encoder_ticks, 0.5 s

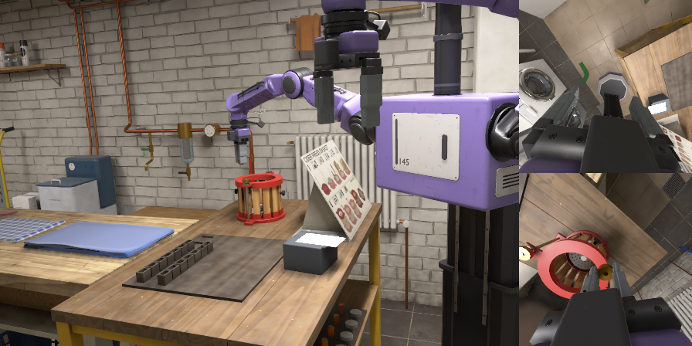R joints 156 55 -69 49 32 -87 -50, 201 -823 211, 0 0 -100, -8 -100 0, 27. L joints 149 22 39 70 4 -117 65, 537 209 436, 0 0 -100, 0 -100 0, 94. Torso joints 829. Base. Camera 1006 773 494, -48 -86 -19, -87 49 -6
3818,2674,1266,2604,2417,1061,1480,27,3747,2298,2497,2847,2096,715,2785,94,829,0,0,2048

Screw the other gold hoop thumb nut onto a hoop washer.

3816,2603,1016,2780,2622,1115,1135,0,3746,2297,2497,2845,2096,714,2786,94,829,0,0,2048
